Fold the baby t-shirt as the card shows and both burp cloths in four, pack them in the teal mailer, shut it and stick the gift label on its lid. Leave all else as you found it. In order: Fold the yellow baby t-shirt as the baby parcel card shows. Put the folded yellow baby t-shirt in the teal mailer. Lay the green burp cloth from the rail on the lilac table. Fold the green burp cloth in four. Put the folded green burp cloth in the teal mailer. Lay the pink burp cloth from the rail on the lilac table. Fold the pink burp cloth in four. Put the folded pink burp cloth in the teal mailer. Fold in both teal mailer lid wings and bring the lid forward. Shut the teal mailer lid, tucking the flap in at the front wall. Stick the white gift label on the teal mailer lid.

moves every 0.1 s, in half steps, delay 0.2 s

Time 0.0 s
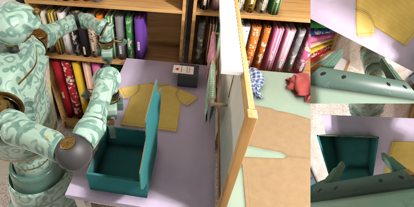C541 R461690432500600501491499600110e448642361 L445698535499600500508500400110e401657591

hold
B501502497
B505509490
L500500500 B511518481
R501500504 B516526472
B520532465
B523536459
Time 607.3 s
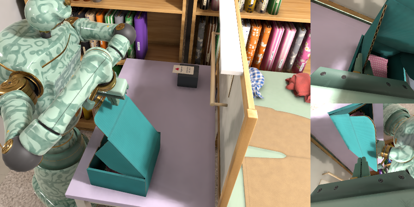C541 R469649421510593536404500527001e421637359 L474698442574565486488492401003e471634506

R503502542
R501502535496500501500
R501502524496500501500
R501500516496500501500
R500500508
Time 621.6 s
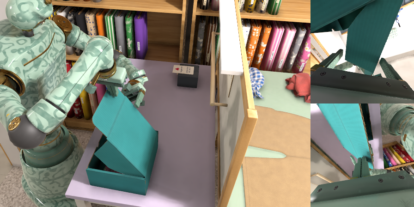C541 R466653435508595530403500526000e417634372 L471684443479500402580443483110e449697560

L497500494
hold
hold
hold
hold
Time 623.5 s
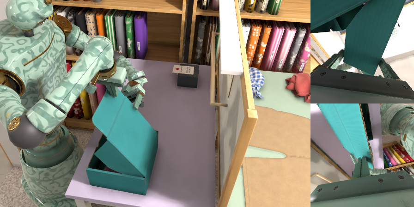C541 R466653435508595530403500526000e417634372 L470684441480500402580443483098e449697559

hold
L499498499499500499497
hold
hold
hold
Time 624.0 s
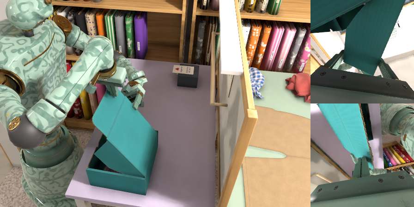C541 R466653435508595529403500526001e417634372 L470684442480500402580443484095e449697559

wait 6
R496500501500498500500
R493500501500496500500
R490500501500496500500
R487502501500494500500 L499500501500500500500
R486502503501494501500
R486502503501494501500
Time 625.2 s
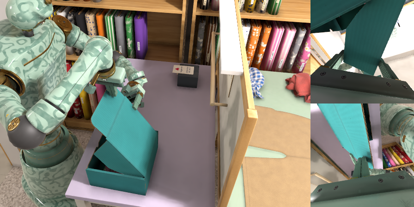C541 R464654435508595530403501523000e416634372 L470684442480500402580442483095e449697559

R486504503500496500500
R486504503
R486506503499500499500
R484508504
R486510503500500500500 L501498501500498500500
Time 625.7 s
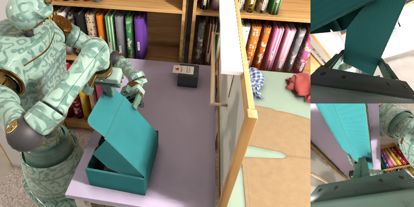C541 R462655436508595530402501520000e415635370 L470685442479500402580442483095e449698559

R486512503500500500500 L501498501
R486514503 L501498501
R486514503500500500500
R486514503 L500498500499500501500
R486514503499500499500
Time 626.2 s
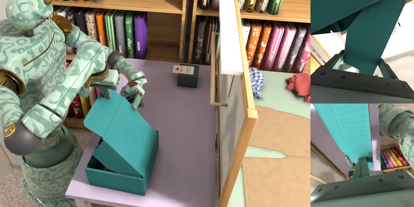C541 R459657436509595530402503521000e414637369 L470685442480500402579441483095e449698559

R489516503499500499500
R489516503500498497500 L501496501500498500500
R489518503 L500498503
R489518503499500499500
R489518503499500499500 L501498501
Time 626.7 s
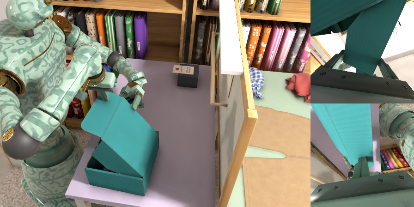C541 R457661437511595530402505520000e412640367 L469686442479500402578439483095e449698559

R490518501 L501498501499500501500
R490520501499500499500 L500498500
R490520501499500499500 L499498501500498500500
R490518501500500497500 L499498501500498500500
R490518501
